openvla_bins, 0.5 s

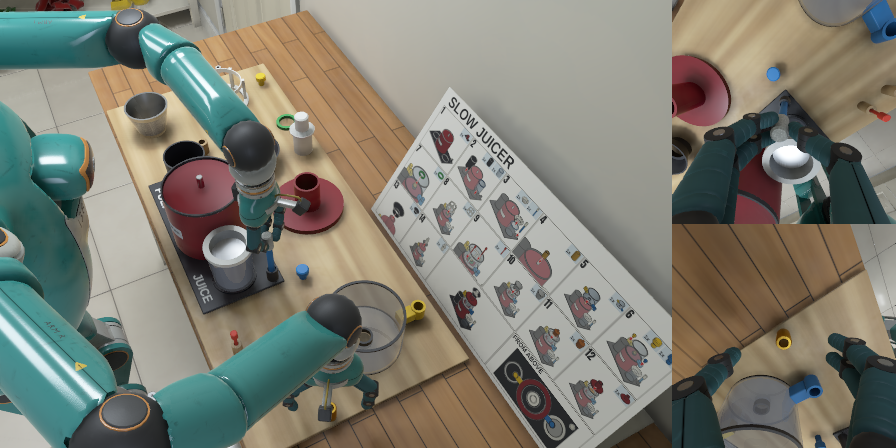R -9 270 988, -2 63 78, -100 -6 2, 96, tips 0 -57 146, 12 56 147, -12 56 147. L -120 27 1101, 2 59 81, -31 77 -56, 8, tips 0 12 145, 12 -14 146, -12 -13 146. Base. Camera 1007, 0 -63 -78

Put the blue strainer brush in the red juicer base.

128 128 128 128 128 128 195 128 128 128 128 128 128 128 128 128 128 137 139 128 128 128 0 128 128 128 128 128 128 128 128 128 128 128 128
